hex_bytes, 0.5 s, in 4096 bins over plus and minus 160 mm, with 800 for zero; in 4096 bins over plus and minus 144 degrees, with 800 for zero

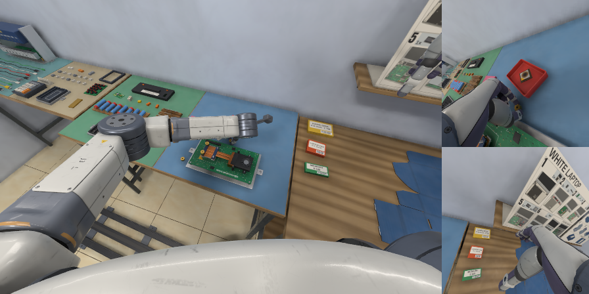R 416 197 325, 0 100 0, 73 0 68, 96, tips 15 -12 123, 21 106 124, 4 106 125, -13 107 122, -28 104 102. L 44 549 439, -1 100 0, 41 1 -91, 2, tips 15 -34 124, 16 -59 125, 6 -44 71, -10 -40 63, -21 -39 57. Base. Head -5 54. Camera 564, 0 81 59, 100 0 0

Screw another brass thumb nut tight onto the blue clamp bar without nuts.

8008008008008008000008008008008008008008008008008008008008008008008007FB710800800800FF78008008008008008008017FC7C38027FB7C47FC7F97D0800800800800800
